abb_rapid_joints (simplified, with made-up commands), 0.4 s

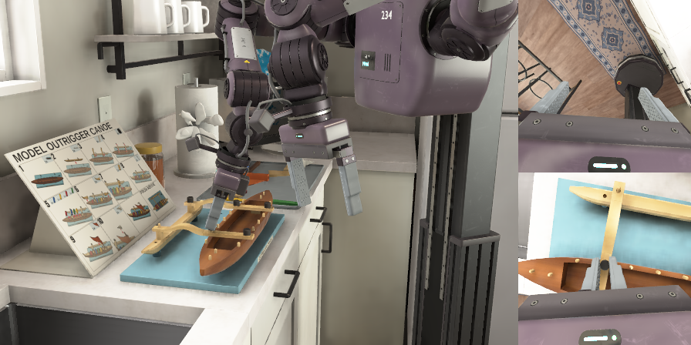R joints 94 4 -119 88 -66 -13 13, 506 -9 93, 31 -11 -95, -32 -95 0, 14. L joints 131 50 -142 105 -80 22 145, 426 350 233, -18 12 -98, 19 -97 -16, 110. Torso joints 895. Base. Camera 803 1086 487, -33 -91 -25, -94 34 0
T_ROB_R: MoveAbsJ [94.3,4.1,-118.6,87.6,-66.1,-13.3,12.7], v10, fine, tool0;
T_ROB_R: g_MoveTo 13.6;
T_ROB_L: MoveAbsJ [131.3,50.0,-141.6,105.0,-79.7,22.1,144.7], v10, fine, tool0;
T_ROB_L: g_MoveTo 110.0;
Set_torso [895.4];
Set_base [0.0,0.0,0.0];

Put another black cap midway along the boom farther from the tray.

T_ROB_R: MoveAbsJ [93.7,4.1,-118.9,87.1,-65.4,-13.5,12.2], v20, fine, tool0;
T_ROB_R: g_MoveTo 0.0;
T_ROB_L: MoveAbsJ [131.2,49.9,-141.5,104.9,-79.7,22.1,144.7], v10, fine, tool0;
